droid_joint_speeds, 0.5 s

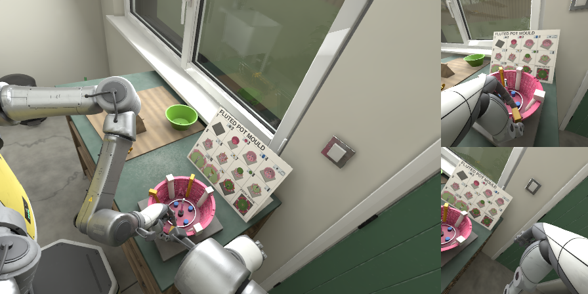R joints 59 124 -51 113 -69 56 -167, 449 -463 333, 0 0 -100, 100 0 0, 104, tips 9 -10 133, 25 112 135, 6 113 135, -11 113 131. L joints 111 -1 -96 113 62 -97 -170, 444 -252 127, 33 -39 -86, -77 -63 -1, 18, tips 15 -27 133, 16 -75 135, 7 -48 68, -11 -47 60. Torso joints 652. Base. Camera 237 -513 867, 55 46 -70, 77 -60 22

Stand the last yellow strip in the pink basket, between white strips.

[0.00, 0.00, 0.00, 0.00, 0.00, 0.00, 0.00, 0.00, 0.000, 0.000, 0.000, 0.000, 0.000, 0.000, 0.000, 0.000, 0.000, 0.000, 0.000, 0.000, 0.06, 0.00, 0.32, -0.20, 0.69, -0.45, 0.36, 0.82, -0.001, 0.001, 0.002, -0.001, 0.000, 0.003, -0.002, 0.001, 0.025, 0.000, 0.005, 0.022, 0.001, 0.000, 0.000, 0.000]
